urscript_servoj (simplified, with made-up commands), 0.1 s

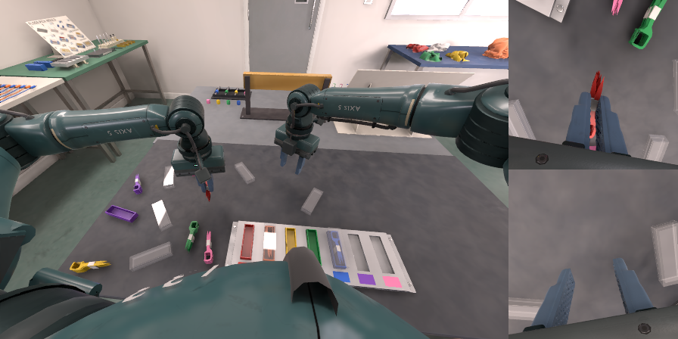R joints 98 6 -111 68 -73 75 85, 524 -3 71, -1 0 -100, -45 -89 0, 44. L joints 82 56 -85 122 -95 91 -93, 379 209 86, 1 0 -100, -35 94 0, 8. Torso joints 390. Base. Head 13 46. Camera 108 18 469, 68 16 -72, 22 -97 0
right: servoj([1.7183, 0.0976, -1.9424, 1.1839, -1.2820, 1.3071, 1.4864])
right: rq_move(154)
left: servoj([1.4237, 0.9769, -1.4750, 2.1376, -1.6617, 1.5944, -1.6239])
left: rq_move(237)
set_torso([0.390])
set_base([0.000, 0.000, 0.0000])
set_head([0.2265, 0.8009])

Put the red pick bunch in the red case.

left: servoj([1.4205, 0.9370, -1.4777, 2.2153, -1.6669, 1.6017, -1.7454])
left: rq_move(255)
